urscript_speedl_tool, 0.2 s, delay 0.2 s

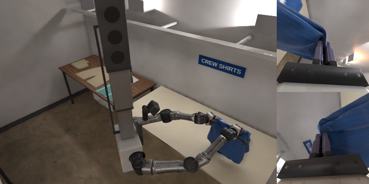R 687 1116 1086, 81 32 49, -27 95 -17, 4. L 551 1114 1224, 90 31 31, 30 -95 10, 7. Base. Camera 1529, -4 55 83, 100 7 0

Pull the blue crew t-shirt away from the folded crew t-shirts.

speedl(in_tool([-0.002, 0.000, 0.001, 0.00, 0.00, 0.00]), a=5) # right
rq_move(252) # right
speedl(in_tool([0.000, 0.000, 0.000, 0.00, 0.00, 0.00]), a=5) # left
rq_move(244) # left
set_base([0.000, 0.000, 0.00])
